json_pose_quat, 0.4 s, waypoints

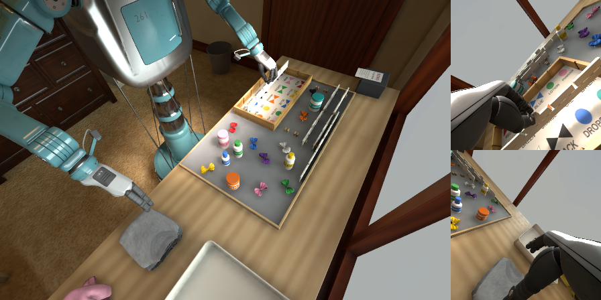R 418 -458 212, 0 0 -100, 99 17 0, 96, tips 15 -12 123, 21 106 124, 4 106 125. L 421 310 112, 8 9 -99, -100 -2 -8, 0, tips 16 -40 124, 22 -54 126, 5 -54 126. Base. Camera 807 -487 763, -39 44 -81, 81 59 -7
{"right": {"position": [0.418, -0.458, 0.212], "rotation": [0.002, 0.645, 0.764, 0.002], "gripper": 0.096, "thumb": [0.015, -0.012, 0.123], "index": [0.021, 0.106, 0.124], "middle": [0.004, 0.106, 0.125]}, "left": {"position": [0.421, 0.310, 0.112], "rotation": [0.059, -0.714, 0.698, 0.004], "gripper": 0.000, "thumb": [0.016, -0.040, 0.124], "index": [0.022, -0.054, 0.126], "middle": [0.005, -0.054, 0.126]}, "base": [0.000, 0.000, 0.000]}

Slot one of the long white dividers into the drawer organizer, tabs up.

{"right": {"position": [0.418, -0.458, 0.213]}, "left": {"position": [0.421, 0.311, 0.103], "rotation": [0.050, -0.714, 0.698, -0.003], "thumb": [0.018, -0.058, 0.116], "index": [0.020, -0.041, 0.120], "middle": [0.005, -0.047, 0.122]}}
